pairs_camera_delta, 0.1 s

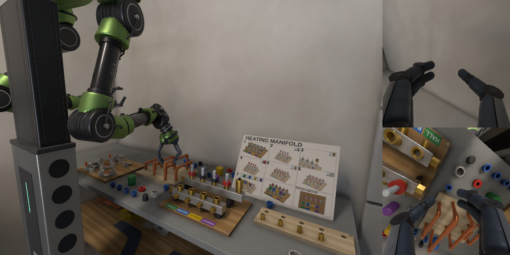R -110 160 957, -5 99 16, -100 -5 -4, 40, tips 0 -29 146, 12 28 146, -12 28 146. L -428 -207 1229, 50 -58 64, 26 81 53, 44, tips 0 31 145, 12 -30 147, -12 -30 147. Base. Camera 481, 0 -99 -17

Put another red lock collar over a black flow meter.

R: position x=-66 y=+33 z=+16 rotation rx=+0.5 ry=-3.0 rz=-0.3 grip=+1 thumb thumb_x=+0 thumb_y=+0 thumb_z=+0 index index_x=+0 index_y=-1 index_z=+0 middle middle_x=+0 middle_y=+0 middle_z=+0 | L: position x=+0 y=+0 z=+0 grip=+1 thumb thumb_x=+0 thumb_y=+0 thumb_z=+0 index index_x=+0 index_y=+0 index_z=+0 middle middle_x=+0 middle_y=+0 middle_z=+0 | base forward=+0 left=+0 turn_left=+0.0
